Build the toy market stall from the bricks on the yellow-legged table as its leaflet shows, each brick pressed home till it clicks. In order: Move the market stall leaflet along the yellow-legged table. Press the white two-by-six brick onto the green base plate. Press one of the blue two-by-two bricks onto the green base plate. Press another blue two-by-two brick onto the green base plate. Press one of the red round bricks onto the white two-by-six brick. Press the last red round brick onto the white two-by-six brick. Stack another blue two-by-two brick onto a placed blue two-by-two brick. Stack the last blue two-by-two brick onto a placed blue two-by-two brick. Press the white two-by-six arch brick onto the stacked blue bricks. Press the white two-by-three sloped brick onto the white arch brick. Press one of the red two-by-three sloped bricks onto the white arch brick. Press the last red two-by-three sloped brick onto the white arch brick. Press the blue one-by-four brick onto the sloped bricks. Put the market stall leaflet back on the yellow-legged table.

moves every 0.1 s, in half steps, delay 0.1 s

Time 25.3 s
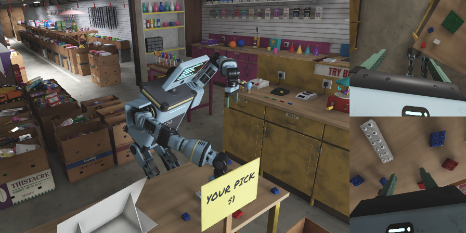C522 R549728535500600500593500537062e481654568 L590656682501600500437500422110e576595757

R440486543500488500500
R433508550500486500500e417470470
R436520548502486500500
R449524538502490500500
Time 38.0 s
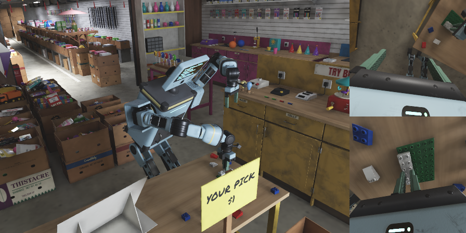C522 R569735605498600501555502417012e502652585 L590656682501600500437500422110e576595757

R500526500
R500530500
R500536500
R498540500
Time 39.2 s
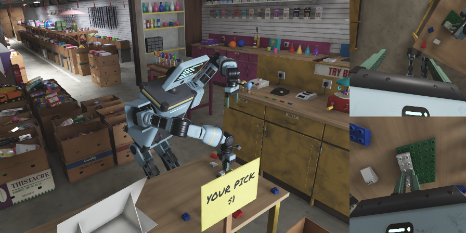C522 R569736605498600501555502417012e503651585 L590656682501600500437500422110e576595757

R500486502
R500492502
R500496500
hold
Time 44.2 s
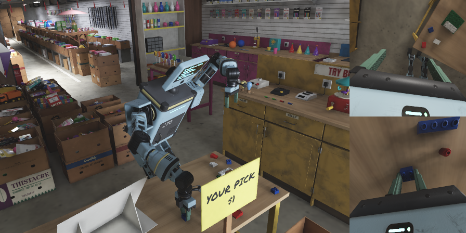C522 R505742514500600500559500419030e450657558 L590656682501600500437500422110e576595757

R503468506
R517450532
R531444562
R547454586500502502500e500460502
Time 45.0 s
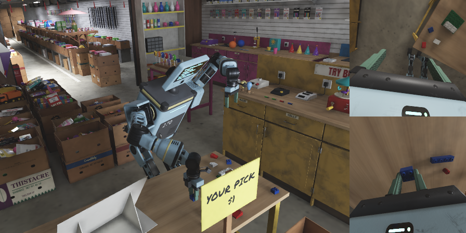C522 R520729540499600500558500418030e453645559 L590656682501600500437500422110e576595757

R581504599
R585508595502502500500
R588512590e587502528
R592514588e594502537
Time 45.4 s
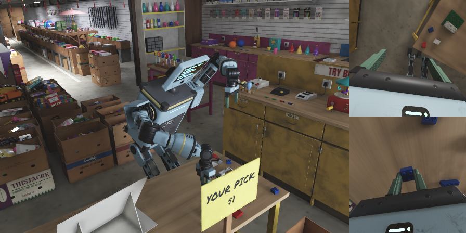C522 R538730561499600501556501417030e470646564 L590656682501600500437500422110e576595757

R593516585500502500500
R594518579
R595518569
R581518557502500500500
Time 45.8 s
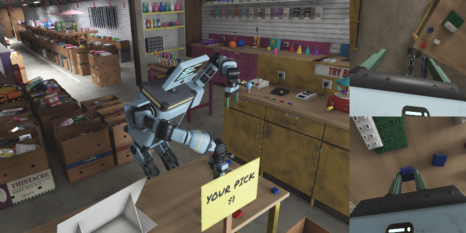C522 R558733579498600501556502417030e491650575 L590656682501600500437500422110e576595757

R565516545
R545514530500502500500
R527510516
R511506506
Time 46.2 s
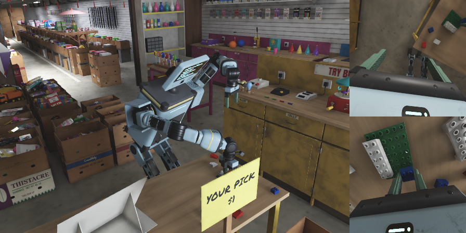C522 R570736587497600502555503417030e500655582 L590656682501600500437500422110e576595757

hold
hold
hold
R500508498498498498500
R502516498497498496500
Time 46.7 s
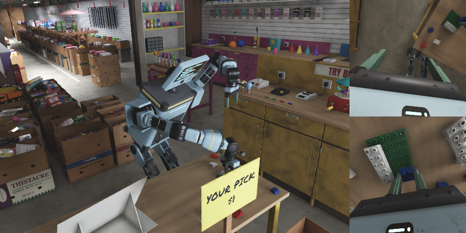C522 R571737588498600501555502417030e501656584 L590656682501600500437500422110e576595757

R502516500
R500514500
R500514500
R500516500
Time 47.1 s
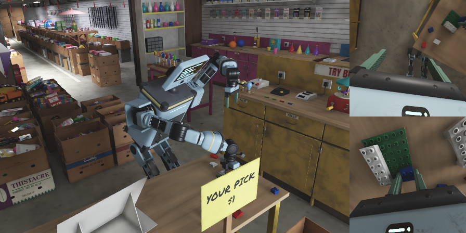C522 R572740588499600500556500417030e501657584 L590656682501600500437500422110e576595757

R500520500
R500518500
R498518500
R498516500
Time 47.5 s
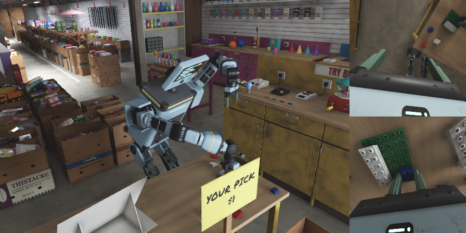C522 R572741588500600500556500417030e501658584 L589656682501600500437500422110e576595757

R498508500
R498502500
R500500500
hold
hold
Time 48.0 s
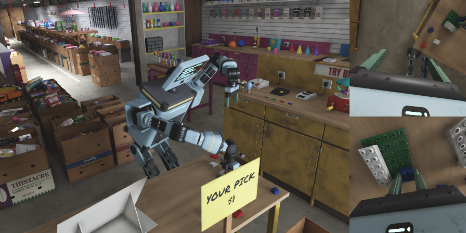C522 R572741588499600500556500417030e501657584 L590656682501600500437500422110e576595757

hold
R500500500500500500515
hold
hold
hold
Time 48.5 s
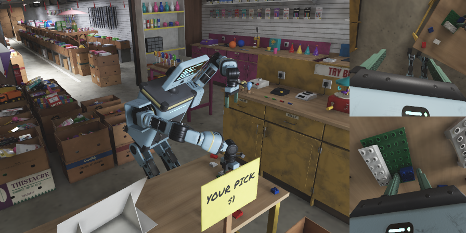C522 R572741588499600500556500417045e501657584 L590656682501600500437500422110e576595757

R500494500
R500486500
R500470500
R498454500
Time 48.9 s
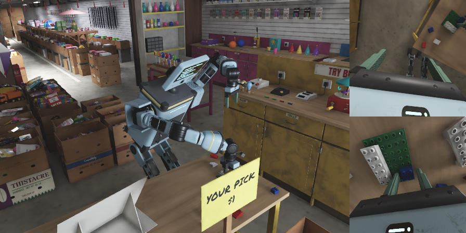C522 R572737588500600500556500417045e500655583 L590656682501600500437500422110e576595757

R498446500500500500517
R500448500
R500466500
R500492500
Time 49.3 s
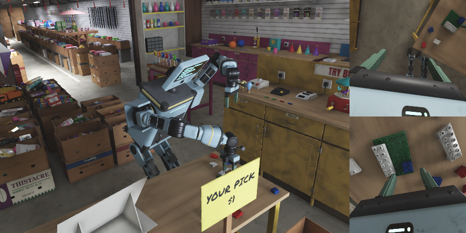C522 R572727588500600500556500417062e499649582 L590656682501600500437500422110e576595757

R500508500e503496504
hold
hold
hold
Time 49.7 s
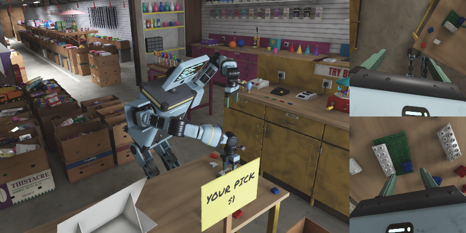C522 R572728588500600500556500417062e499649582 L590656682501600500437500422110e576595757

hold
B500500503
B501499510
B502499521
B502498533
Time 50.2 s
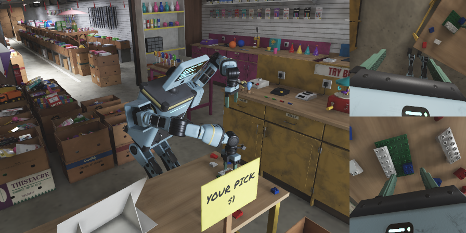C522 R575728590500600500558500419062e503649583 L590656685501600500439500420110e574595759

B503497544
B504496554
B505496562
B505496568
